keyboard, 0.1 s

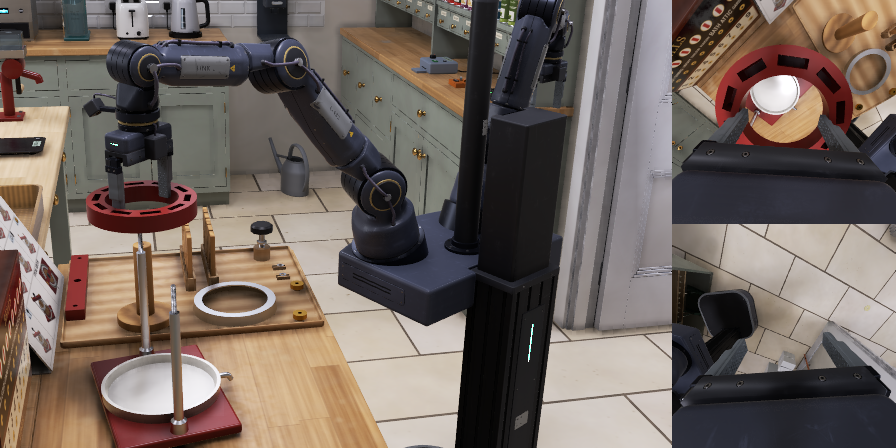R 573 538 2327, 0 100 0, 73 0 68, 110. L -306 490 1376, 0 100 0, 50 0 87, 101. Base. Camera 1704, 1 36 93, 100 -3 0

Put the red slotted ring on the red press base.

L> d8 f14 s16 z4
